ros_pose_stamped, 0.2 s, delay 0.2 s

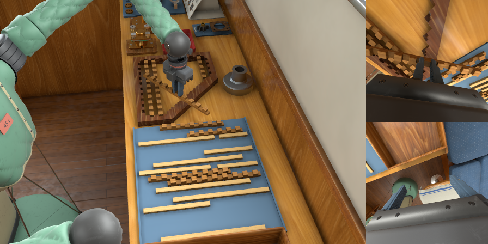R 568 -609 1074, 0 0 -100, 0 -100 0, 110. L 714 187 928, 0 0 -100, 72 -70 0, 16. Base. Camera 706 -942 1871, 2 71 -70, 100 -2 0
right_pose: {position: {x: 0.5677, y: -0.6090, z: 1.0742}, orientation: {x: -1.000, y: 0.000, z: 0.001, w: 0.001}}
right_gripper: {position: 0.1100}
left_pose: {position: {x: 0.7143, y: 0.1866, z: 0.9280}, orientation: {x: 0.922, y: 0.388, z: -0.001, w: 0.002}}
left_gripper: {position: 0.0161}
base: {forward: 0.0000, left: 0.0000, turn_left: 0.000}

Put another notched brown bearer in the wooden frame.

right_pose: {position: {x: 0.5676, y: -0.6090, z: 1.0743}, orientation: {x: -1.000, y: 0.000, z: 0.001, w: 0.001}}
left_pose: {position: {x: 0.6962, y: 0.2256, z: 0.9283}, orientation: {x: 0.969, y: 0.246, z: -0.001, w: 0.002}}
left_gripper: {position: 0.0000}
